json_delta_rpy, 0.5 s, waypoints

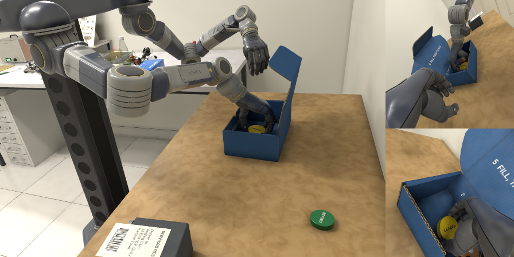R 554 31 783, 0 0 -100, 91 41 0, 43, tips 15 16 124, 21 74 126, 4 75 125, -13 69 122, -28 71 109. L 496 259 896, 11 -24 -97, -42 87 -26, 23, tips 15 -28 124, 21 -66 126, 4 -66 126, -12 -66 121, -28 -68 109. Base. Camera 729 -799 1246, -38 80 -46, 92 37 -12

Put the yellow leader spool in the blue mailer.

{"right": {"position": {"x": 0.4, "y": -1.4, "z": -4.4}, "grip": 0.29, "thumb": {"thumb_x": 0.0, "thumb_y": 17.3, "thumb_z": -3.0}, "index": {"index_x": -0.6, "index_y": -11.0, "index_z": -2.1}, "middle": {"middle_x": 0.0, "middle_y": -6.9, "middle_z": -1.3}, "ring": {"ring_x": 0.2, "ring_y": -1.5, "ring_z": -0.3}, "little": {"little_x": 0.2, "little_y": 0.6, "little_z": 0.0}}, "left": {"position": {"x": 0.2, "y": 0.2, "z": -0.2}, "thumb": {"thumb_x": 0.1, "thumb_y": -0.4, "thumb_z": 0.0}, "middle": {"middle_x": 0.0, "middle_y": 0.6, "middle_z": 0.0}, "little": {"little_x": 0.0, "little_y": -0.2, "little_z": 0.0}}}
